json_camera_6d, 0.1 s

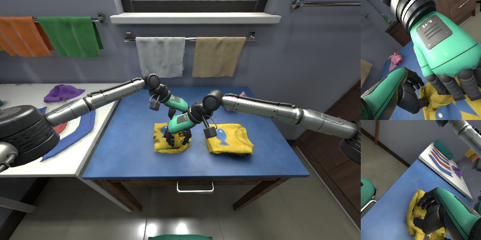R -9 88 506, 0 71 71, -100 -2 2, 28, tips 15 25 124, 21 68 125, 4 68 125, -13 70 123, -29 71 110. L -5 8 588, -1 70 71, -99 7 -8, 30, tips 15 -25 124, 21 -70 125, 3 -70 125, -13 -69 122, -28 -71 110. Base. Head 0 33. Camera 1218, 0 -70 -71
{"right": {"position": [-0.009, 0.088, 0.506], "rotation": [-0.029, 0.708, -0.706, -1.000, -0.024, 0.018], "gripper": 0.028, "thumb": [0.015, 0.025, 0.124], "index": [0.021, 0.068, 0.125], "middle": [0.004, 0.068, 0.125], "ring": [-0.013, 0.070, 0.123], "little": [-0.029, 0.071, 0.110]}, "left": {"position": [-0.005, 0.008, 0.588], "rotation": [0.105, 0.709, -0.697, -0.994, 0.069, -0.080], "gripper": 0.030, "thumb": [0.015, -0.025, 0.124], "index": [0.021, -0.070, 0.125], "middle": [0.003, -0.070, 0.125], "ring": [-0.013, -0.069, 0.122], "little": [-0.028, -0.071, 0.110]}, "base": [0.000, 0.000, 0.000], "head": [-0.001, 0.577]}

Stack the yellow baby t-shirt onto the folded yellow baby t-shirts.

{"right": {"position": [-0.004, 0.088, 0.505], "rotation": [-0.029, 0.707, -0.706, -1.000, -0.023, 0.018], "gripper": 0.036, "thumb": [0.015, 0.022, 0.124], "index": [0.021, 0.073, 0.125], "middle": [0.004, 0.073, 0.125], "ring": [-0.013, 0.072, 0.122], "little": [-0.028, 0.074, 0.109]}, "left": {"position": [0.000, 0.008, 0.588], "rotation": [0.106, 0.709, -0.697, -0.994, 0.069, -0.080], "gripper": 0.036, "thumb": [0.015, -0.021, 0.124], "index": [0.021, -0.071, 0.125], "middle": [0.004, -0.072, 0.125], "ring": [-0.013, -0.072, 0.122], "little": [-0.027, -0.074, 0.110]}, "base": [0.000, 0.000, 0.000], "head": [-0.002, 0.577]}
